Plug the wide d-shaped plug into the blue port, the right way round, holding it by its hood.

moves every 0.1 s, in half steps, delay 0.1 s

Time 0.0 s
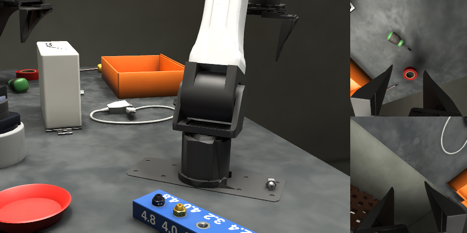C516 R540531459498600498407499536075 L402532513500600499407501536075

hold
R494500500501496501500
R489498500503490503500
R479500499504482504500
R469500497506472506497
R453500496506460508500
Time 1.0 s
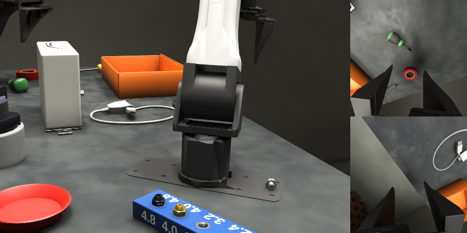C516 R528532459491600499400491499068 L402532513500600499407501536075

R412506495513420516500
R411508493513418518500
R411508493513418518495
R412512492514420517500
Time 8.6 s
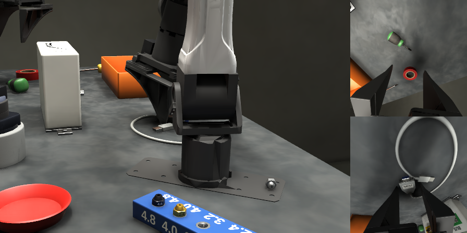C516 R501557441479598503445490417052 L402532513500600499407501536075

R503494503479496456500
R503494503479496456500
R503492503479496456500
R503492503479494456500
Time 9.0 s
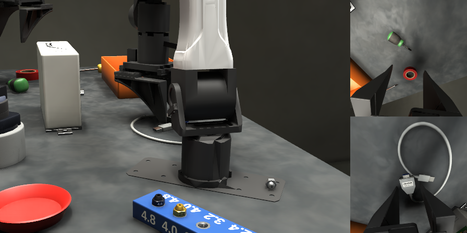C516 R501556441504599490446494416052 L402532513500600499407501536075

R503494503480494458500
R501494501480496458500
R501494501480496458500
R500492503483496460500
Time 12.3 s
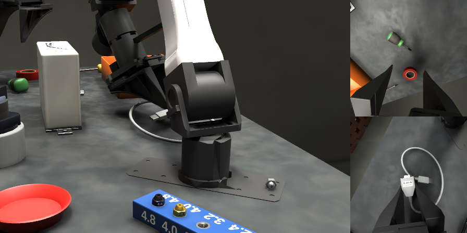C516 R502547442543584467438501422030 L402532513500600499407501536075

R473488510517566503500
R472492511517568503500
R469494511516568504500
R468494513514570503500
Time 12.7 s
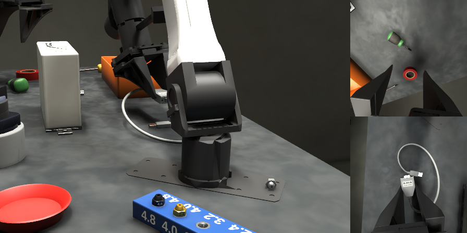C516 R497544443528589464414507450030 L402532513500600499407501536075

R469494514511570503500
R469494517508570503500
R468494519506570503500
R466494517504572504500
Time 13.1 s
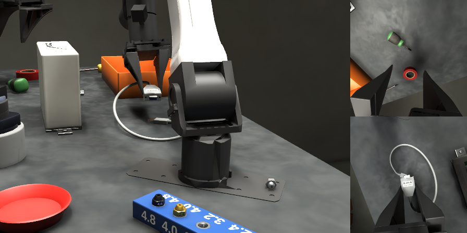C516 R492544445512592463401508489030 L402532513500600499407501536075

R465494516506572506500
R465494519506572506500
R465494519504570507500
R466494517501570507500
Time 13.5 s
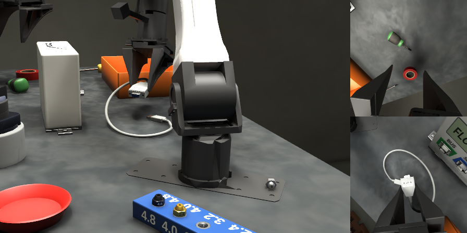C516 R486544448494593463405506530030 L402532513500600499407501536075

R466494517499572507500
R468496519494572509500
R466498520493570510500
R466500520493568510500
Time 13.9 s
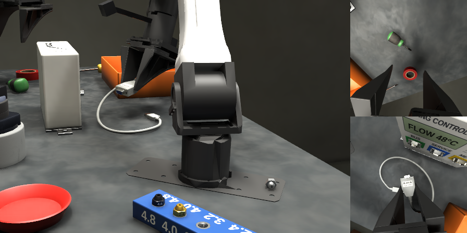C516 R480544451477592468425505566030 L402532513500600499407501536075

R465500516493564510500
R460498511493556510500
R456496504494544509500
R456494499499528507500
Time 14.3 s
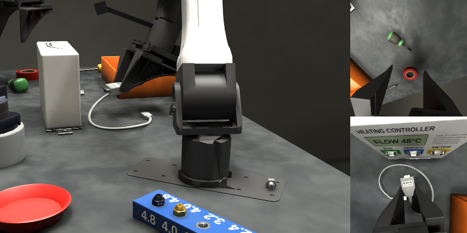C516 R474545453463589474454506588030 L402532513500600499407501536075

R458492492500514506500
R466492492
hold
hold
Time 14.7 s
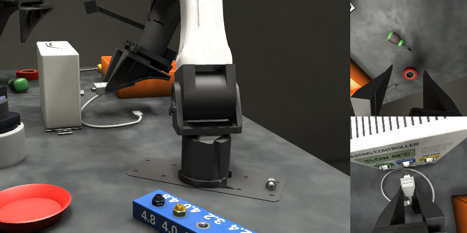C516 R468546453458588478464507593030 L402532513500600499407501536075

hold
hold
hold
hold
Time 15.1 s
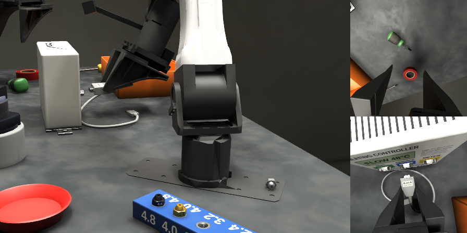C516 R468546453458588478465507593030 L402532513500600499407501536075

hold
hold
hold
hold
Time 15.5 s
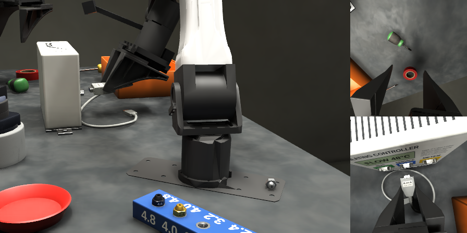C516 R468546453458588478465507593030 L402532513500600499407501536075

hold
hold
hold
R487492499497502503500
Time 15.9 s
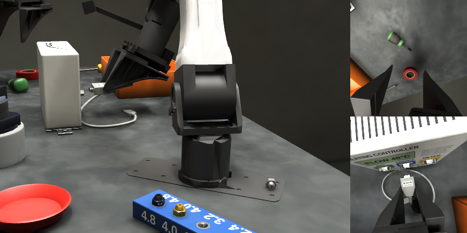C516 R468546453458588478465507593030 L402532513500600499407501536075

R482494501492502503500
R479492501489502503500
R479492504489504503500
R482494504
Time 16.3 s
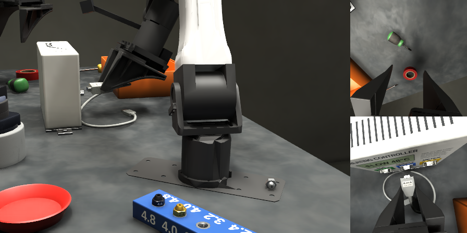C516 R467545452458587475465510593030 L402532513500600499407501536075

hold
hold
hold
hold
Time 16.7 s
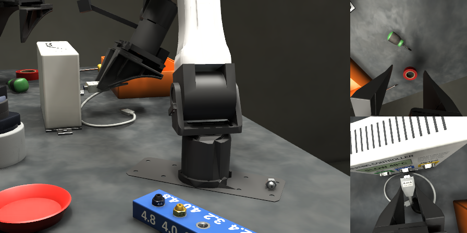C516 R466545453458587473466512593030 L402532513500600499407501536075

hold
hold
hold
R487492499499500504500
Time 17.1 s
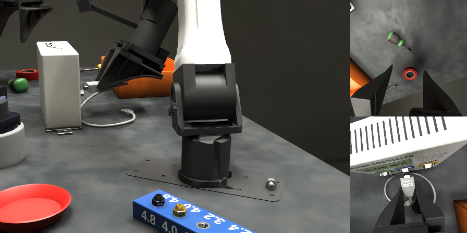C516 R466545453458587473466512593030 L402532513500600499407501536075

R483488494500500506500
R482488493
R479488493
R473484487496500510500
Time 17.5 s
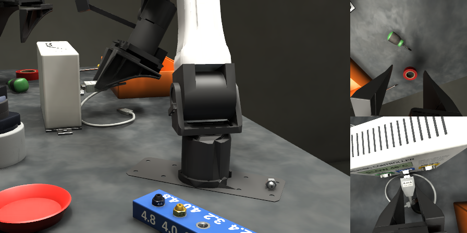C516 R464544452458586473466512593030 L402532513500600499407501536075

R465478479492498517500
R453470473489498523500
R445462468487498527500
R438458463485498533500
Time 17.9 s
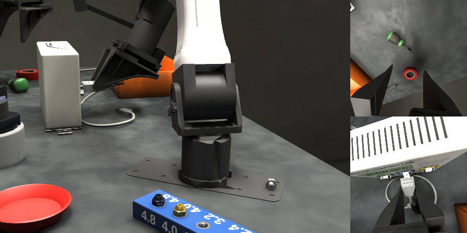C516 R463544452457586472466513593030 L402532513500600499407501536075

R431454459483496534500
R429452461
R429452461485496535500
hold
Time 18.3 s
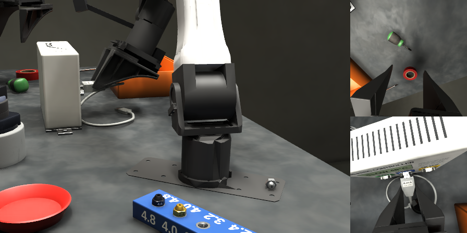C516 R463544451457586472466514593030 L402532513500600499407501536075

hold
hold
hold
R449462472490498527500
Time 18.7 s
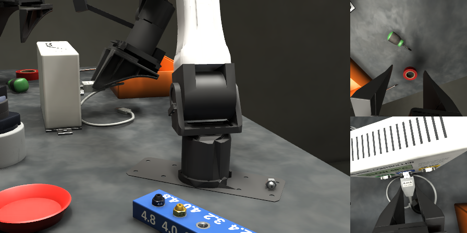C516 R463544451457586472466513593030 L402532513500600499407501536075

R466470480496498518500
R472470480496498516500
R473466476
R472464472493496516500
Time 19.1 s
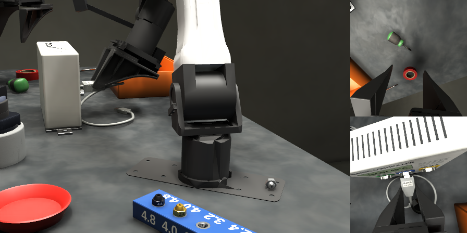C516 R464544452458586473466513593030 L402532513500600499407501536075

R470462470490496518500
R469460469
R467458468489496520500
R465456465487496521500
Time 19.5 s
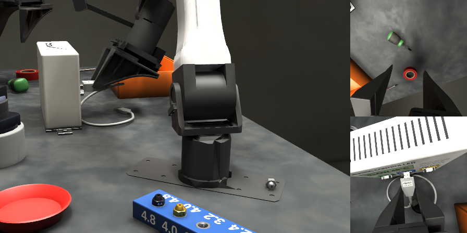C516 R464544451458586473466513593030 L402532513500600499407501536075

R460454463487496524500
R452452463487496527500
R446452463485496530500
R438452461485496533500
R431454459482496535500
R428454459
R428454459482496535500
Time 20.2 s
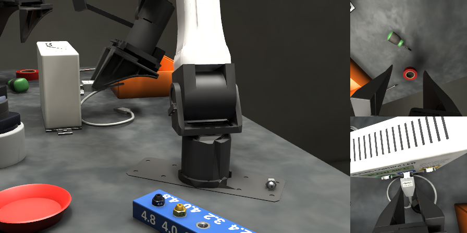C516 R463544451457586472466513593030 L402532513500600499407501536075

hold
hold
hold
R415436455483496542500
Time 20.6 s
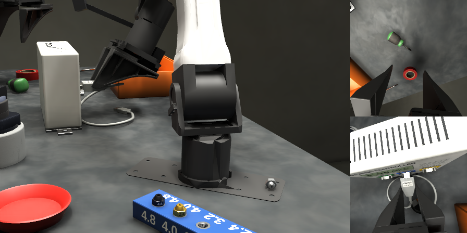C516 R463544451457586472466513593030 L402532513500600499407501536075

R399420451483494548500
R387410444479494555500
R378400438476494561500
R370392433473492567500
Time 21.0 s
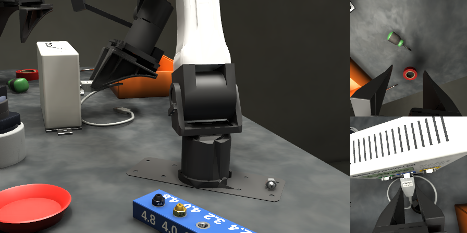C516 R462544451457586472466513593030 L402532513500600499407501536075

R363386428472492571500
R361378427468494575500
R357374423466494576500
hold
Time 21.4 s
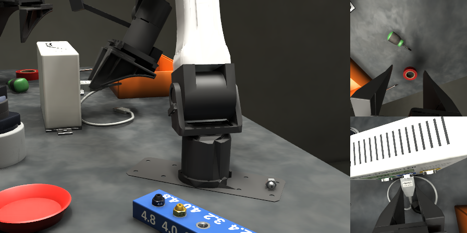C516 R462543450457586471465513593030 L402532513500600499407501536075

R355374424
hold
R360376426
R368388431468494569500
R378404435472496562500
R389420441475496554500
R401434447478496545500
R422450456482496535500
R443466469487496524500
R463478480494498514500
R483490492499498504500
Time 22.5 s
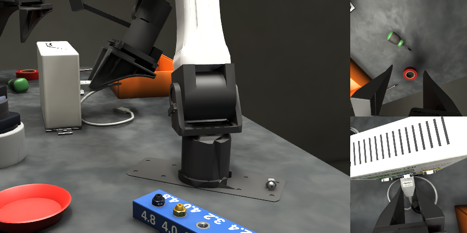C516 R462544451458586473466513593030 L402532513500600499407501536075

R506500503503500494500
R524510513507500487500
R528510514508500486500
R527510513
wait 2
R513504504503500494500
R503498500501500499518
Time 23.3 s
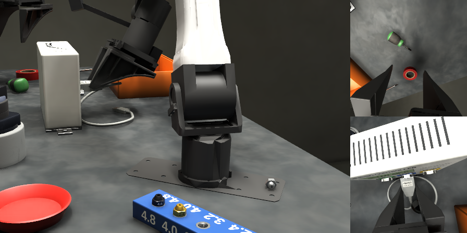C516 R463544452459587474467512594030 L402532513500600499407501536075

R501498501500500500500
hold
hold
R504498501
R513486507504500499500
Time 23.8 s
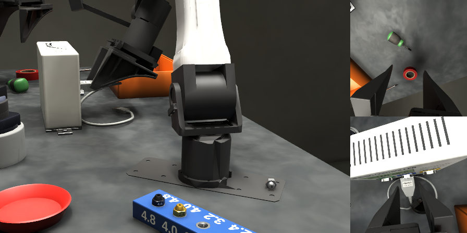C516 R463544452458587474467512594048 L402532513500600499407501536075

R523470514504500499503
R540450520508500500500
R554432525511500503504
R564424524514502508500
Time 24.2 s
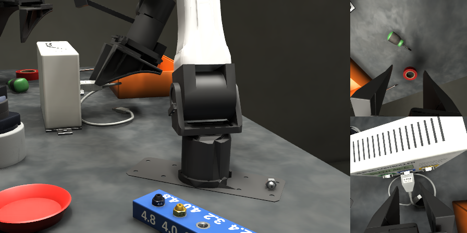C516 R466541453459587474467512594051 L402532513500600499407501536075

R568424522514504511500
R558434518513504510500
R544450513511502508500
R524466507
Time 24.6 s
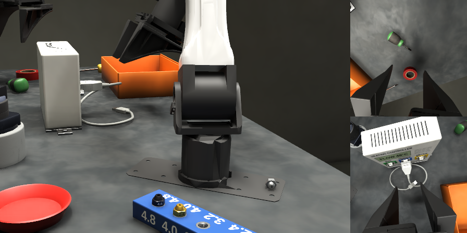C516 R476531457454587480468505595055 L402532513500600499407501536075

hold
R504482504
R501484504
hold
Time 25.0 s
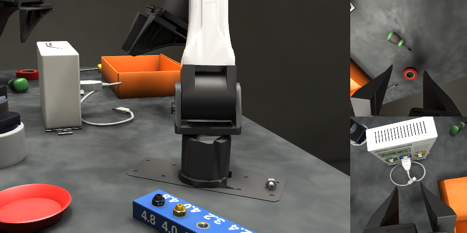C516 R479528457453586481468503595055 L402532513500600499407501536075

hold
hold
hold
hold
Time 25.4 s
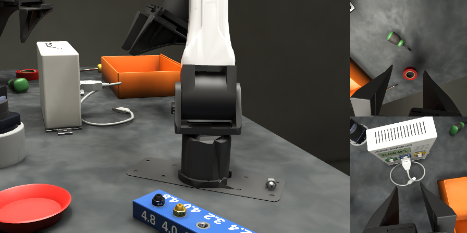C516 R479528457453586482468503595055 L402532513500600499407501536075

hold
hold
hold
hold
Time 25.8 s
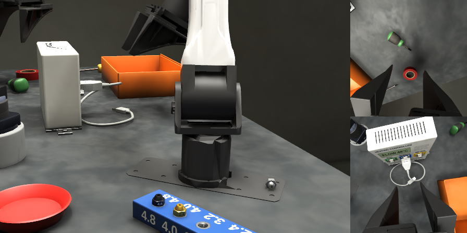C516 R479528457453586482468503595055 L402532513500600499407501536075

done
